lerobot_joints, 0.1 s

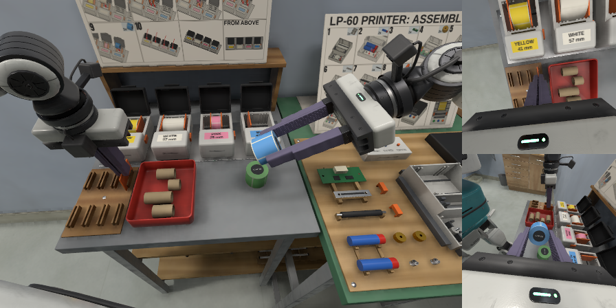R joints 82 44 -80 98 -43 61 -64, 417 2 151, -24 83 -50, 96 28 0, 50. L joints 112 75 -110 130 87 -84 71, 377 315 49, 15 4 -99, 27 -96 0, 2. Torso joints 283. Base. Head 12 49. Camera 147 17 427, 65 14 -75, 21 -98 0
{"right_j1.pos": 82.3, "right_j2.pos": 43.8, "right_j3.pos": -80.3, "right_j4.pos": 98.1, "right_j5.pos": -43.4, "right_j6.pos": 61.4, "right_j7.pos": -64.3, "right_grip.pos": 39, "left_j1.pos": 112.0, "left_j2.pos": 74.5, "left_j3.pos": -109.9, "left_j4.pos": 129.9, "left_j5.pos": 86.6, "left_j6.pos": -84.3, "left_j7.pos": 70.8, "left_grip.pos": 1, "t1.pos": 283.4, "forward.pos": 0.0, "left.pos": 0.0, "turn_left.pos": 0.0, "pan.pos": 12.2, "tilt.pos": 48.6}

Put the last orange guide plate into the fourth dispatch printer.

{"right_j1.pos": 82.3, "right_j2.pos": 43.8, "right_j3.pos": -80.3, "right_j4.pos": 98.1, "right_j5.pos": -43.4, "right_j6.pos": 61.4, "right_j7.pos": -64.4, "right_grip.pos": 32, "left_j1.pos": 113.4, "left_j2.pos": 74.6, "left_j3.pos": -108.4, "left_j4.pos": 129.7, "left_j5.pos": 88.7, "left_j6.pos": -86.1, "left_j7.pos": 70.3, "left_grip.pos": 0, "t1.pos": 283.4, "forward.pos": 0.0, "left.pos": 0.0, "turn_left.pos": 0.0, "pan.pos": 12.2, "tilt.pos": 48.6}
